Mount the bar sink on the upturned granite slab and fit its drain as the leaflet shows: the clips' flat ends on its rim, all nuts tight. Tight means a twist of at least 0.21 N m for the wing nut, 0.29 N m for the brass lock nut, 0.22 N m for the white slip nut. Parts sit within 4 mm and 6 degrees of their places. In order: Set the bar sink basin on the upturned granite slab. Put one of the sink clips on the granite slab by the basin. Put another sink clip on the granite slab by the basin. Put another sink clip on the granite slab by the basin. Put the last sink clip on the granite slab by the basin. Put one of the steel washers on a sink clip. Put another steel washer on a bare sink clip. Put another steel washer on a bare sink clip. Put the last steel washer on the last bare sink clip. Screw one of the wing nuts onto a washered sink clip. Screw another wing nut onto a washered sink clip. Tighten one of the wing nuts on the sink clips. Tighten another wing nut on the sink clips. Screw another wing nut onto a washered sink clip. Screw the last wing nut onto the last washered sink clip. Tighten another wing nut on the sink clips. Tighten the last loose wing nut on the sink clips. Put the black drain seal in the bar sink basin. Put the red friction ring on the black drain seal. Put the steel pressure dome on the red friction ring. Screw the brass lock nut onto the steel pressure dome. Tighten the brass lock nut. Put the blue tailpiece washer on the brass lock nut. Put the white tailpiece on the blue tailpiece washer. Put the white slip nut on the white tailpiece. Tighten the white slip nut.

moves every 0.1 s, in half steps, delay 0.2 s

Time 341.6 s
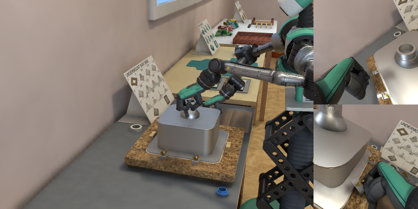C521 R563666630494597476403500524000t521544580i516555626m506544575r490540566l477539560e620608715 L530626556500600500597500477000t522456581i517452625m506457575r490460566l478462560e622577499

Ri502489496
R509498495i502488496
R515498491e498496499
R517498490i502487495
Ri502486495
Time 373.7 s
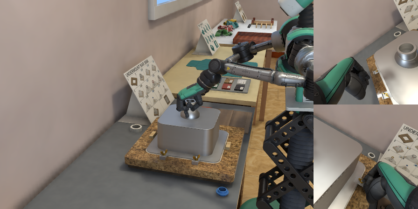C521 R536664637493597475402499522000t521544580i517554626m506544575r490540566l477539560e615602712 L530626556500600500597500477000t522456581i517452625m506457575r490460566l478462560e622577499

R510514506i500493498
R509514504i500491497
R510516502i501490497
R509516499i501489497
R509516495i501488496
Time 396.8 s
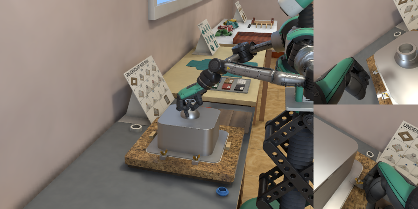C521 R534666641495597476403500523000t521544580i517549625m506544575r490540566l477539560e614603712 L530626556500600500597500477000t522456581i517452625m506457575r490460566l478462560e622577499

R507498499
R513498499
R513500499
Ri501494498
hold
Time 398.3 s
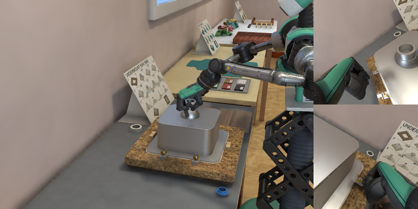C521 R537666640494597476403500523000t521544580i517548624m506544575r490540566l477539560e615603713 L530626556500600500597500477000t522456581i517452625m506457575r490460566l478462560e622577499

Ri500497499
hold
Ri500498499
R501500496
R502500490i500499499
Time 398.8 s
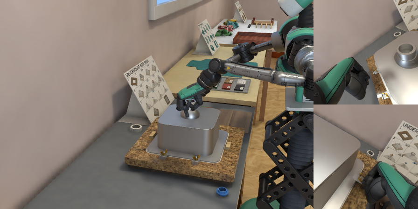C521 R537666640495597476403500523000t521544580i517546624m506544575r490540566l477539560e615603713 L530626556500600500597500477000t522456581i517452625m506457575r490460566l478462560e622577499

R502498490
hold
R501498498
hold
R501500498
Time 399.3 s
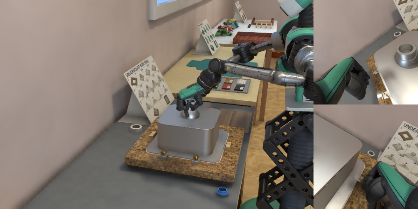C521 R537666638495597476403500523000t521544580i518545624m506544575r490540566l477539560e615603712 L530626556500600500597500477000t522456581i517452625m506457575r490460566l478462560e622577499

hold
R500500500
R499496502i500501500
R501488503
R502476501
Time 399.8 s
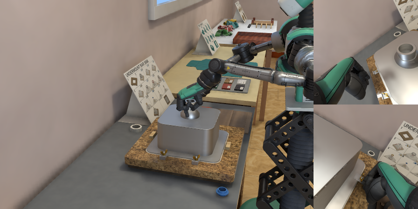C521 R537666638495597476403500523000t521544580i518545623m506544575r490540566l477539560e615603712 L530626556500600500597500477000t522456581i517452625m506457575r490460566l478462560e622577499

R500470500e495482507
R497470503i499504501
R483472510
R469474518i500502501
R472482515
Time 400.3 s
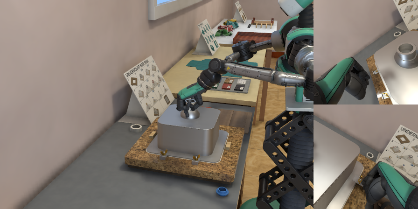C521 R536660639494597476403500523000t521544580i518546624m506544575r490540566l477539560e614600713 L530626556500600500597500477000t522456581i517452625m506457575r490460566l478462560e622577499

hold
Ri499501500
hold
hold
R502506473i500502501
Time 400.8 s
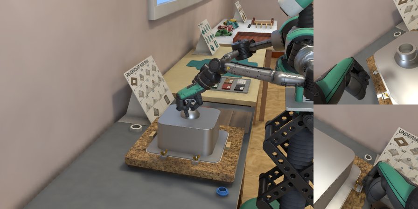C521 R533657641495597476403500523000t521544580i518546624m506544575r490540566l477539560e614599713 L530626556500600500597500477000t522456581i517452625m506457575r490460566l478462560e622577499

R502516447i500502501
R503528449
R502534479e496510479
R503532499
R503524503
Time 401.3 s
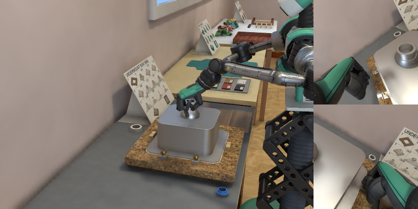C521 R533662633495597476403500523000t521544580i518548625m506544575r490540566l477539560e611602707 L530626556500600500597500477000t522456581i517452625m506457575r490460566l478462560e622577499

R499516504
R487504506
R484498509
R486498514
R491500516
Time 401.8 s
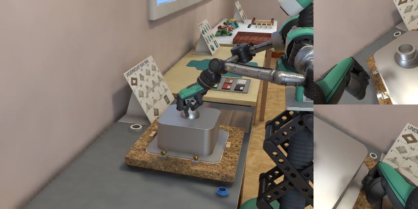C521 R532666634495597476403500523000t521544580i518548625m506544575r490540566l477539560e612603706 L530626556500600500597500477000t522456581i517452625m506457575r490460566l478462560e622577499

R494500519
R500500522
R506500522i499502501
R509500516i499502501
R510500513
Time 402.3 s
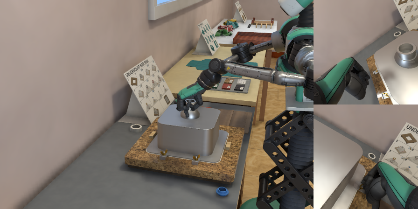C521 R531666638494597476403500523000t521544580i518548625m506544575r490540566l477539560e613602708 L530626556500600500597500477000t522456581i517452625m506457575r490460566l478462560e623577499

hold
R504500506
Ri500499500
hold
Ri500498499
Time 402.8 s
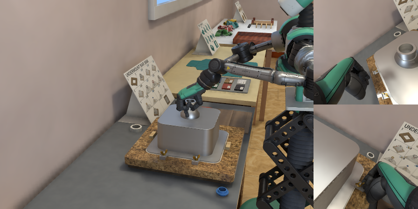C521 R532666639494597476403500523000t521544580i517551625m506544575r490540566l477539560e614602710 L530626556500600500597500477000t522456581i517452625m506457575r490460566l478462560e622577499

Ri500496499
hold
hold
Ri500497499
R506500500i500496499
R514500503
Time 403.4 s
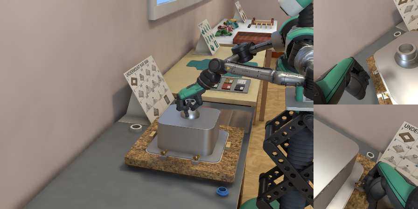C521 R532666640494597476403500523000t521544580i517550625m506544575r490540566l477539560e614602710 L530626556500600500597500477000t522456581i517452625m506457575r490460566l478462560e622577499

R516500504i501495498
hold
hold
R504500500
hold
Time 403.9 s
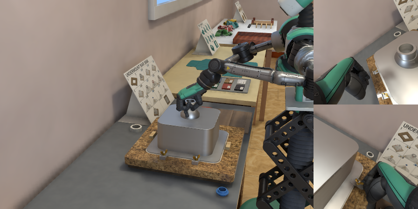C521 R533666640494597476403500523000t521544580i517548625m506544575r490540566l477539560e614603711 L530626556500600500597500477000t522456581i517452625m506457575r490460566l478462560e622577499

hold
R512500498
R518500499i500497499
hold
R511500500
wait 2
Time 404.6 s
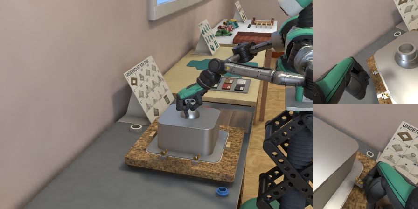C521 R535666640494597476403500523000t521544580i517550625m506544575r490540566l477539560e615603712 L530626556500600500597500477000t522456581i517452625m506457575r490460566l478462560e622577499

hold
R512500496i501494498
R519500495
R517502494i501493498e500496504
hold
Ri501490496
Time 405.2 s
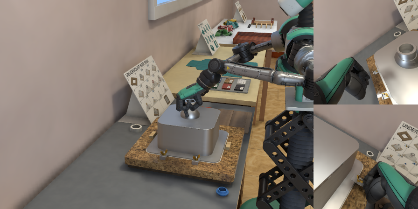C521 R536666640494597476403500523000t521544580i516552626m506544575r490540566l477539560e615603713 L530626556500600500597500477000t522456581i517452625m506457575r490460566l478462560e622577499

hold
Ri501490496
R509500493i502489496
R515500489i502488496
R516500487
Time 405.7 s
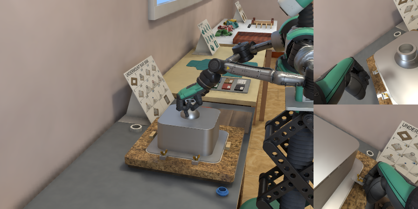C521 R537666640494597476403500523000t521544580i516553626m506544575r490540566l477539560e615602713 L530626556500600500597500477000t522456581i517452625m506457575r490460566l478462560e622577499

hold
hold
Ri503484495
Ri503483494
Ri503482493
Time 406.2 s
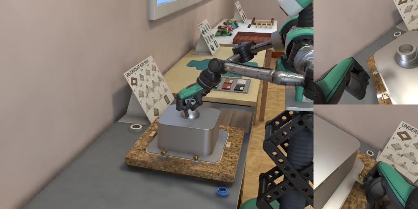C521 R537666640494597477403499523000t521544580i516554626m506544575r490540566l477539560e615603713 L530626556500600500597500477000t522456581i517452625m506457575r490460566l478462560e622577499

Ri503481492
Ri503485494
Ri501497499
R497500501i499503501
R492500503i499503501
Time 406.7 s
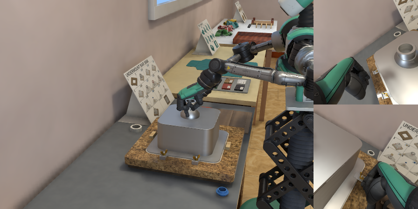C521 R539666638494597476403500523000t521543581i518541622m506544575r490540566l477539560e615603713 L530626556500600500597500477000t522456581i517452625m506457575r490460566l478462560e623577499

R489498506
R487498506i500502501
R484498507
R482496508i499505502
R484490509i498508503
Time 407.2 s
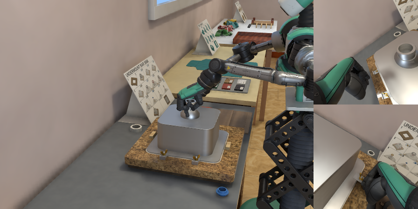C521 R537666639495597476403501522000t521543581i519539621m506544575r490540566l477539560e615603712 L530625556500600500597500477000t522456581i517452625m506457575r490460566l478462560e623577499

R486478507i498510504
R486466507i498512505
R489460506i498512505
R492470503i498509503
R490472504i500501500
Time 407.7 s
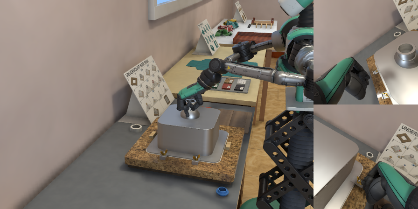C521 R535662640494597476403500523000t521544580i517548625m506544575r490540566l477539560e614601713 L530626556500600500597500477000t522456581i517452625m506457575r490460566l478462560e622577499

R488478504i500499500
R492488503i500497499
hold
Ri500499500
hold
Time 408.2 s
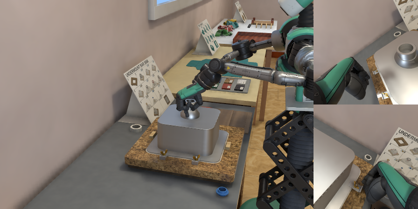C521 R533657641495597476403500523000t521544580i517548625m506544575r490540566l477539560e614599713 L530626556500600500597500477000t522456581i517452625m506457575r490460566l478462560e622577499

R501500503
R504498517
R507498531e512490524
R508498533
R506500528
R503500514
hold
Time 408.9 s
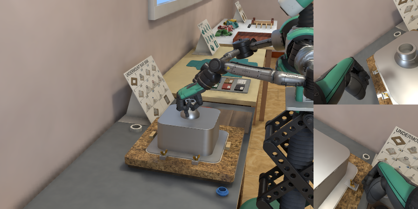C521 R534657646494597476403500523000t521544580i517547624m506544575r490540566l477539560e616598717 L530626556500600500597500477000t522456581i517452625m506457575r490460566l478462560e622577499

hold
R500500500
hold
Rt500500503i499505502
Rt497496520i498527504m500503510r500500506l500500501
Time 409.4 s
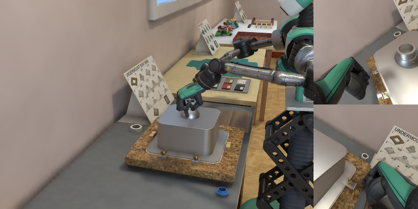C521 R534657647495597476403500523000t521544580i517547624m506544575r490540566l477539560e617598718 L530626556500600500597500477000t522456581i517452625m506457575r490460566l478462560e622577499

Rt496475539i499554499m498527535r499509529l500500516
Rt496444535i502567486m498564538r497547548l497520540
Rt495426506i506551482m499578520r498575535l493562538
Rt496445489m500555500r499573509l490582507
Rt498473486i503513491m500525494l495559487
